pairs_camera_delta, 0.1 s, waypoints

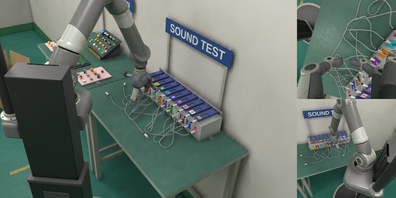R -40 6 1692, 1 83 56, 51 -49 71, 16, tips 0 -21 158, 30 122 160, 0 18 160, -30 122 159. Base. Camera 1912, 1 -82 -57

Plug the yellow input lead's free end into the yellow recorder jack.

position x=+16 y=+53 z=-63 rotation rx=+1.2 ry=+18.9 rz=+12.5 grip=+1 thumb thumb_x=+0 thumb_y=+0 thumb_z=+0 index index_x=+0 index_y=+3 index_z=-3 middle middle_x=+0 middle_y=+0 middle_z=+0 ring ring_x=+0 ring_y=+3 ring_z=-3 | base forward=+0 left=+0 turn_left=-0.1
